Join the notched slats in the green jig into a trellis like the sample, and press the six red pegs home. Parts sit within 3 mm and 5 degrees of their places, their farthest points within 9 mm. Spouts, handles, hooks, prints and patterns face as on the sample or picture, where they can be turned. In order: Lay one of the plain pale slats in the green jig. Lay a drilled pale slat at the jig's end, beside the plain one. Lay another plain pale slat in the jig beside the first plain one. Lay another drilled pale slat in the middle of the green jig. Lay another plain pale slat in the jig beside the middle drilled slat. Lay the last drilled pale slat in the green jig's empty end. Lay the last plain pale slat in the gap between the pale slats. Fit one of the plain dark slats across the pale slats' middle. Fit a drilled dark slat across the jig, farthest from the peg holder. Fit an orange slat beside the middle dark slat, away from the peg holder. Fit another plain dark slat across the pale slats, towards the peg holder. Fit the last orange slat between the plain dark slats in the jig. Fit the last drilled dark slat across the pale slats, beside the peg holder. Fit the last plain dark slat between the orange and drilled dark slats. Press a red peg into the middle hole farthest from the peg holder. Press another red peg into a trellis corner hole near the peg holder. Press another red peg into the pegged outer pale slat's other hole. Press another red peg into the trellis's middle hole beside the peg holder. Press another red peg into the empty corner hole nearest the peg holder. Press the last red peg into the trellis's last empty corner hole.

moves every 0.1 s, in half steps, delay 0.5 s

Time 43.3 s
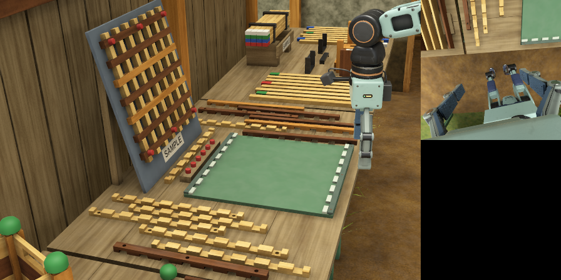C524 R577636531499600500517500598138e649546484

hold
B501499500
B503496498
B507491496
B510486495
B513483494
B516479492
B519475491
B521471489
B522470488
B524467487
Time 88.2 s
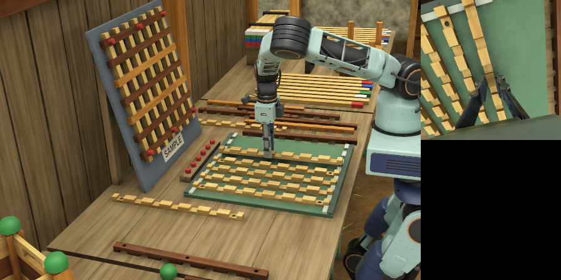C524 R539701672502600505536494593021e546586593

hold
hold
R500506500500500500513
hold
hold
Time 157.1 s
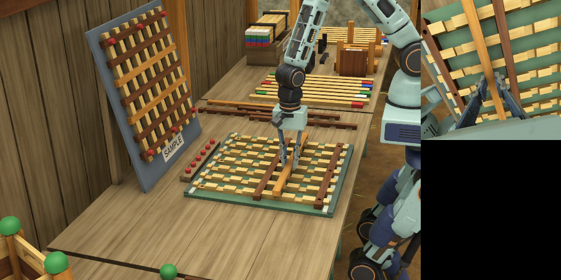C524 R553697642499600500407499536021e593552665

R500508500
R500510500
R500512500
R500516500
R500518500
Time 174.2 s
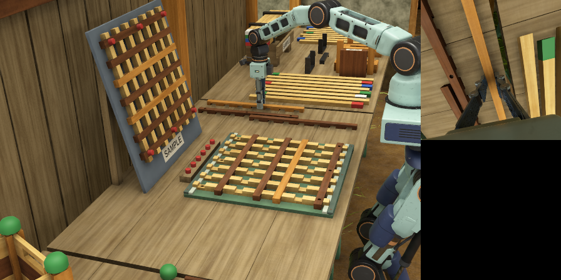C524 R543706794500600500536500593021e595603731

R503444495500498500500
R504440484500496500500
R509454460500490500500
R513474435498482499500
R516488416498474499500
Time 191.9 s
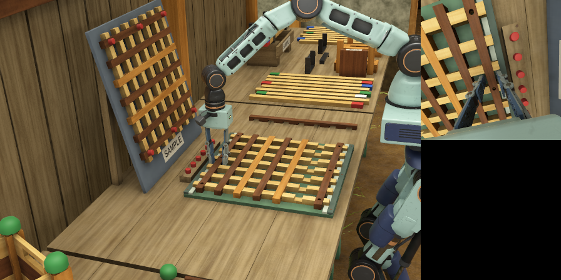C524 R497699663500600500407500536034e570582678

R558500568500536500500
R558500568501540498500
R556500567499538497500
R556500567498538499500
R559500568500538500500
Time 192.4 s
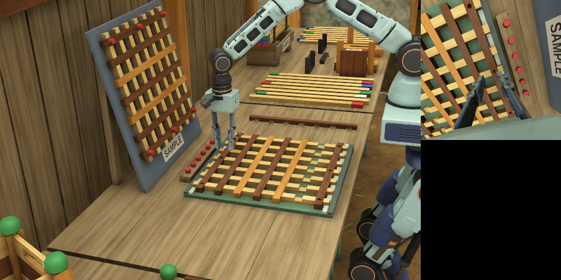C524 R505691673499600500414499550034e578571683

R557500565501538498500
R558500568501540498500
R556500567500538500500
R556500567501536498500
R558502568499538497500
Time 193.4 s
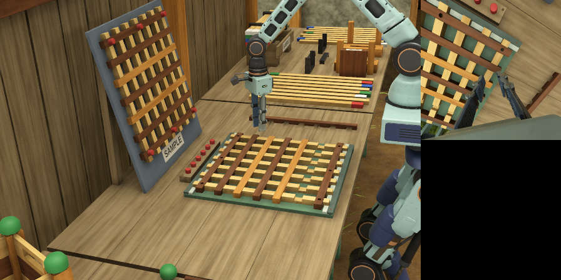C524 R537691710500600499470501595034e596557694

R558500568500538500500
R558500568501538498500
R559504570501534498500
R561506574500528500500
R553512563500520500500
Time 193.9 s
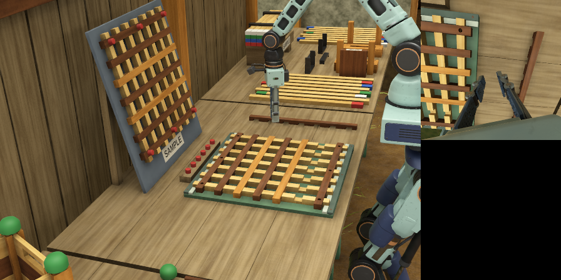C524 R553691729499600499507501600034e604555700

R540518545
R521518524
hold
hold
hold
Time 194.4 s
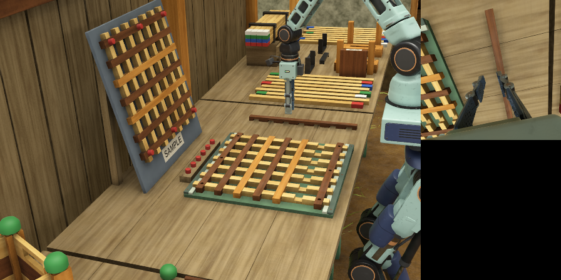C524 R569692748499600499536501593034e610556708

hold
R497514501
R495530502
R495540502
R497540501
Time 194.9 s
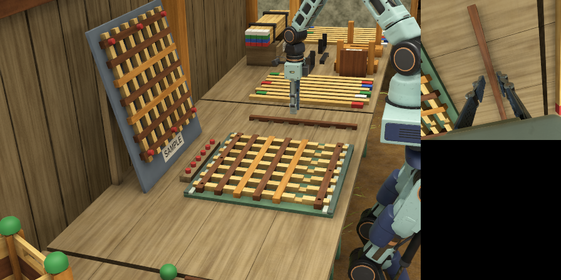C524 R572694751500600499536501593034e610557710

R500536500
R500528500
R500516500
hold
hold
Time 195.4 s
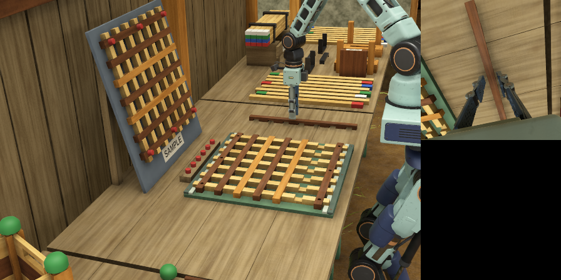C524 R571702751500600499536501593034e607562713

R500500500502500501477
hold
hold
hold
hold
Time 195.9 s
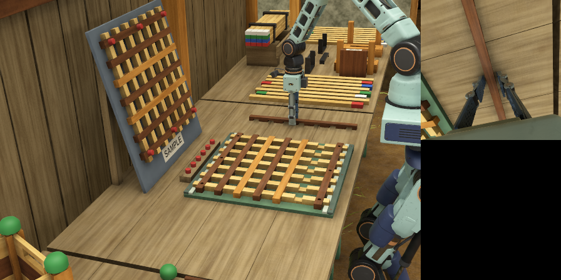C524 R571706751500600499536501593034e606564715

hold
R500496500
R500482500
R501464498
R499446493498498499500
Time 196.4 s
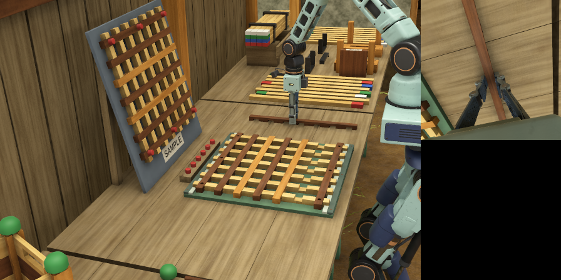C524 R571706751499600500536500593021e606564715

R499440484498496499500
R498452463500488500500
R499472441500480500500
R497488427501472498500
R496498419499466497500
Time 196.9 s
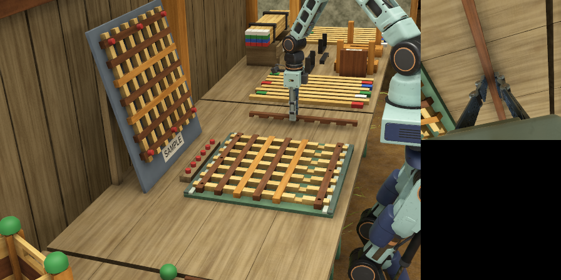C524 R571699751499600500535500594021e608560712

R497500418498464499500
R497500418498464499500
R498500416498464499500
R498500416500464500500
R498498416500464500500
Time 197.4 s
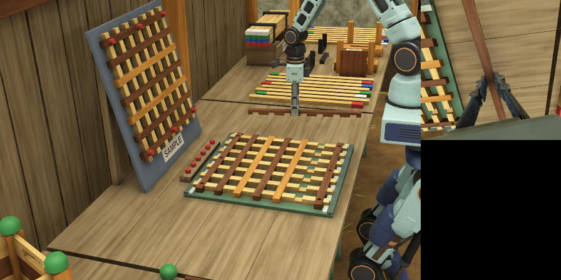C524 R570692734500600500515500599021e611551702

R499498419498464499500
R497500418498464499500
R496500419498464499500
R497500418498464499500
R497500418500464500500
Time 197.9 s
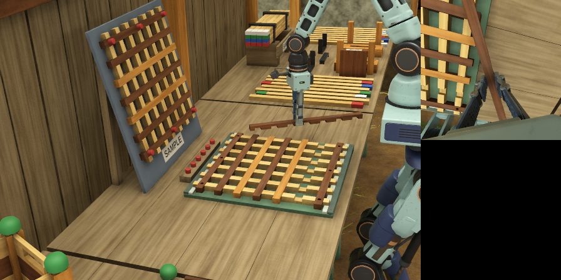C524 R569692711500600501480499598021e611547692

R497500418499464502500
R498500416498464499500
R497500418498464499500
R496500419500466500500
R497498418499464502500
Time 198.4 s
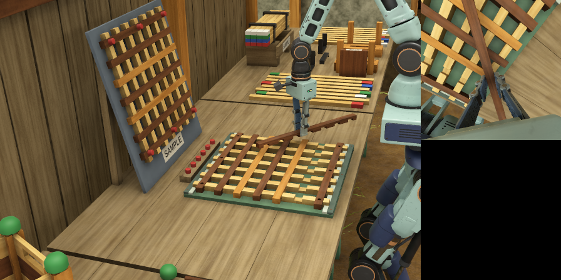C524 R568692689500600501448499585021e610544683

R498498416498464499500
R496500415498464499500
R495504417500466500500
R497508413500470500500
R498512416500478500500
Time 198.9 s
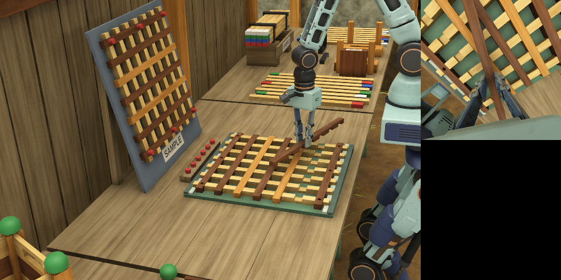C524 R568692666499600500422499563021e607544674

R499520436
R498522461497498501500
R499514484
hold
hold
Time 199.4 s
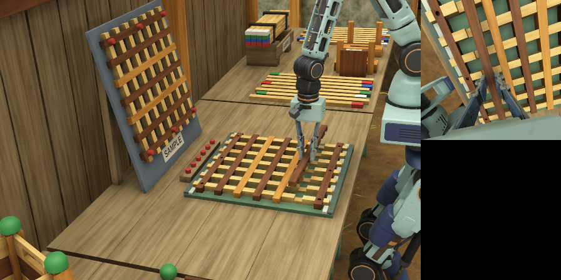C524 R567693642500600501407500537021e602546663

R501504498
R501508498500498500500
R501508498
R502510501
R500510500
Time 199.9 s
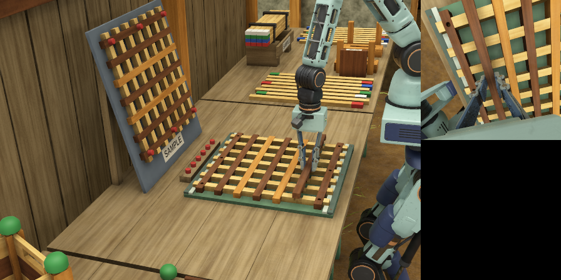C524 R567697637500600500407500537021e598548660

R500510500
R500512500
R500516500
R500516500
R500514500
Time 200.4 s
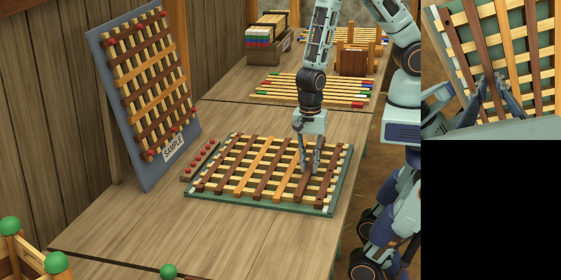C524 R567699636500600500407500536021e596549659

R500508500
hold
hold
R500502500502500501510
R500502500502500501507
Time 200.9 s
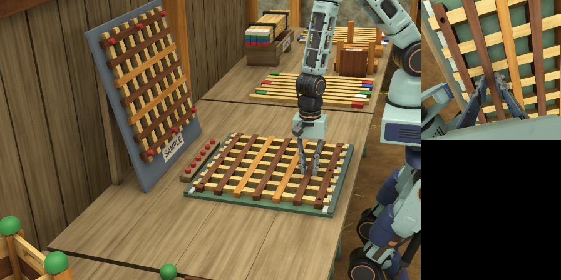C524 R567703636500600499407500536021e593552657

R500502500500500500500
hold
R500490500
R500472500
R496454503500504500500
R487440507500508500500
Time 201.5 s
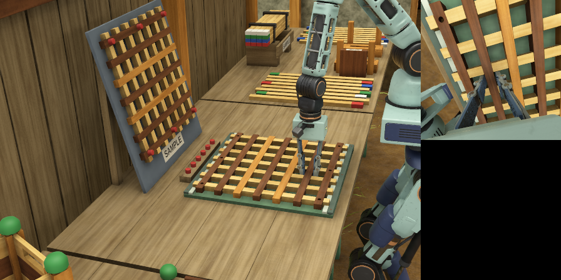C524 R567704636499600500407499536028e593552656

R472444515500516500500
R454462524500526500500
R442480531501534498500
R438494534501536498500
R438500534500538500500
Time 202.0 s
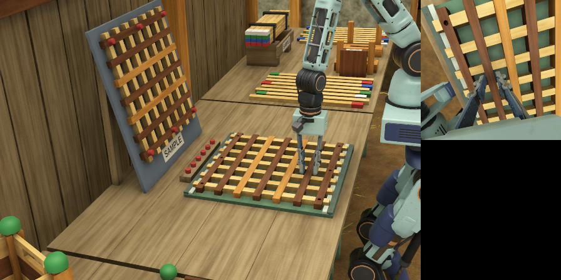C524 R566696637499600500407499538028e600547661

R440502534500538500500
R437500535499536502500
R437500535499538502500
R438500534502538501500
R435500534502538501500
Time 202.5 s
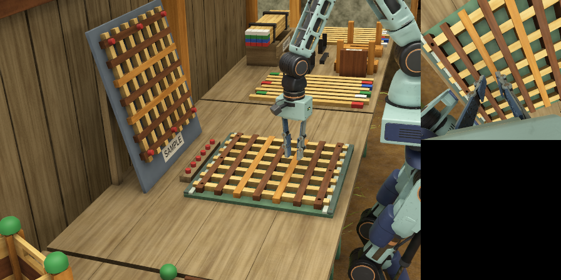C524 R552689644500600500421500562028e599548665

R438500534500536500500
R440500534500536500500
R437500535501536503500
R435500534501538503500
R438500534502538501500
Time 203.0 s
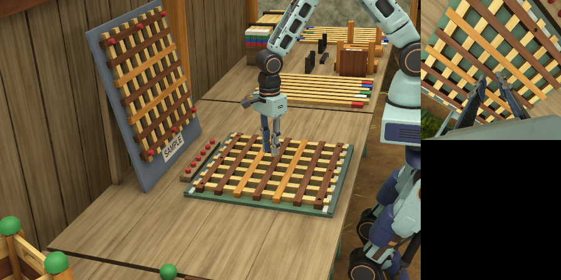C524 R535689654500600500449500586028e591554668

R438500534500536500500
R436500533499536502500
R436500537501538503500
R438500534502538501500
R438500534502536501500
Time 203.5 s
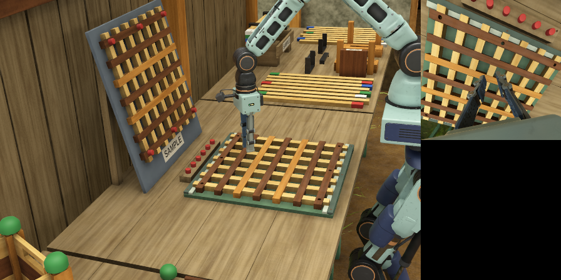C524 R518689664500600500482500598028e583562670

R432502537500534500500
R427506541499530502500
R434514536501520503500
R452518527502510501500
R473516513
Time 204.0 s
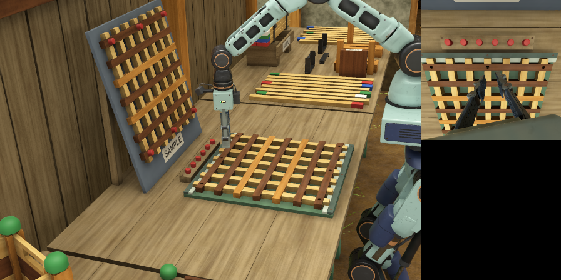C524 R501688673501600500517500599028e574573671

R487508507
R497500501
hold
hold
hold
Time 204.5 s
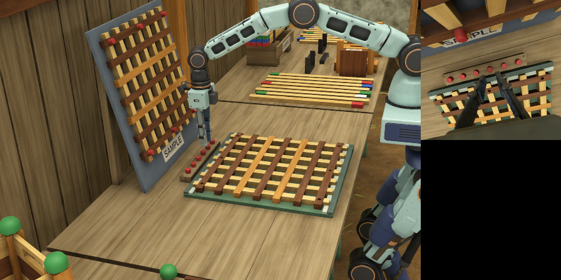C524 R485692682501600500536500593028e566591673

R498518499
R496538498
R498544499
R500534500
R500518500501500503500
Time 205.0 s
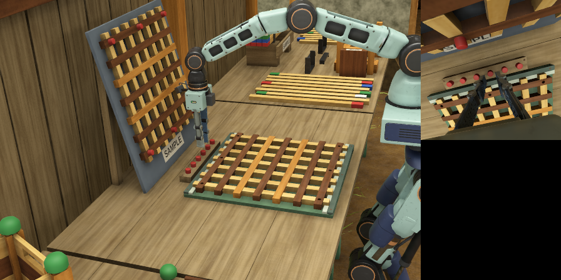C524 R484692682500600500536500593028e566591673

hold
hold
R500500500500500500480
hold
hold
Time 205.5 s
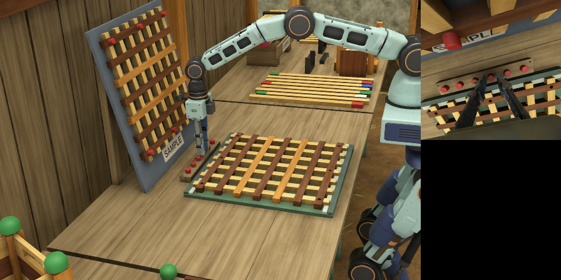C524 R484701682500600500536500593028e564596673

hold
hold
hold
R500496500
R500480500
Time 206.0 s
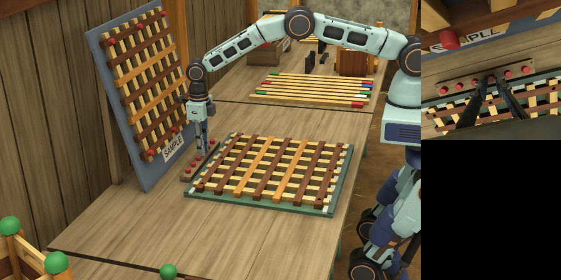C524 R484701682499600500536500593017e564595673

R502462501
R508448497
R521446490
R544462480
R569482470
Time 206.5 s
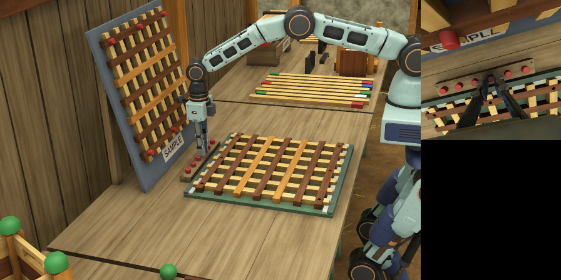C524 R484700682499600500536500593016e564594673

R586496463
R597498460
R601500457
R601500457
R598502458
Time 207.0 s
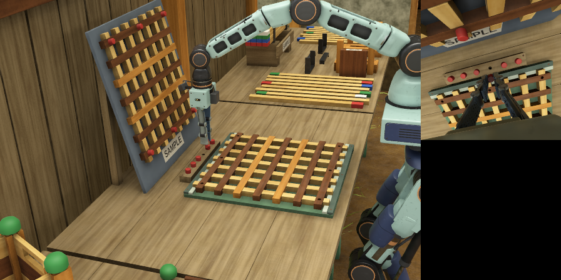C524 R491689679499600500536500593016e571578671

R601500457
R601500457
R601500457
R601500457
R598500458
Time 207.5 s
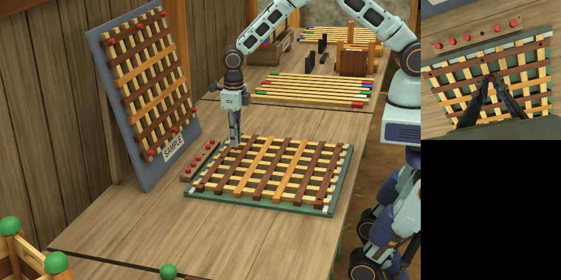C524 R517688668498600500536500593016e585559665

R598502458
R598502458
R598500458
R596500457
R594506460
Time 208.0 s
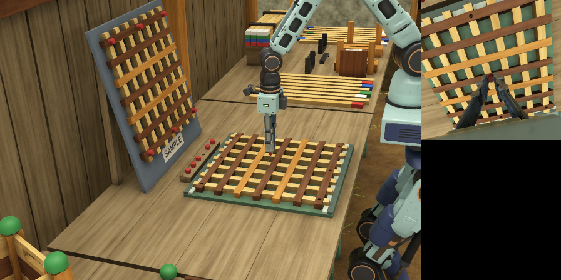C524 R545688655499600500536500593016e599547659

R585512465
R564516472
R539518482
R517514493
R505506498
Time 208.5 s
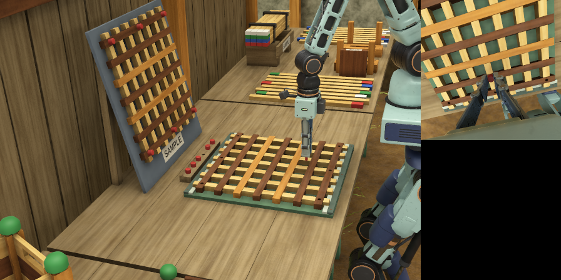C524 R571689644499600500536500593016e612541653

hold
hold
hold
hold
R498504499
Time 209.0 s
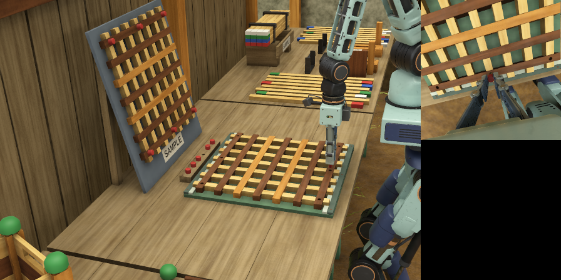C524 R584693638500600500536500593016e613541649

R498508499
R498510499
R498510499
R500512500
R500514500
R500510500
